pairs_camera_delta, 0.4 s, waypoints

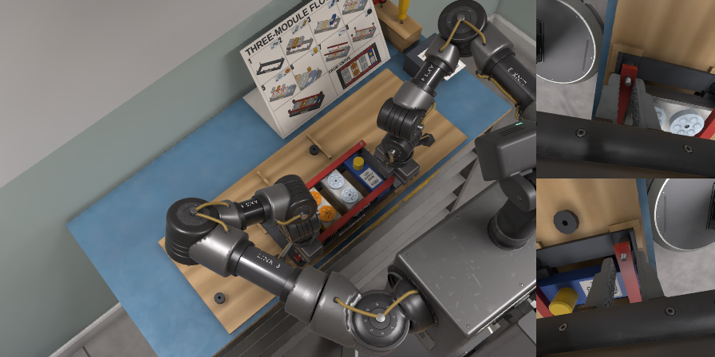R 325 -2 1560, 9 43 90, 63 67 -38, 25. L 86 185 1494, 8 44 89, -63 -67 39, 15. Base. Camera 1499, -9 -43 -90

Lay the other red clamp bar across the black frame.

R: position x=+4 y=-29 z=-25 rotation rx=-0.5 ry=-1.9 rz=-3.8 | L: position x=-1 y=-31 z=-23 rotation rx=+0.2 ry=+0.2 rz=-0.1 grip=+10 | base forward=+0 left=+0 turn_left=+0.0
